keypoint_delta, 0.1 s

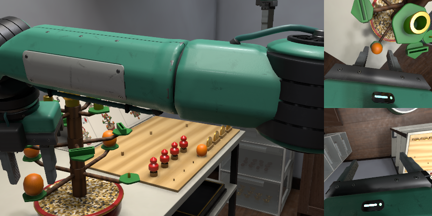R 389 88 1368, 0 100 0, -42 0 -91, 110. L -205 258 515, 0 97 24, 100 0 -1, 48. Base. Camera 431, 0 28 96, 100 1 0

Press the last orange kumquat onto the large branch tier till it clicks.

R500500500 L512474492503500491504501498
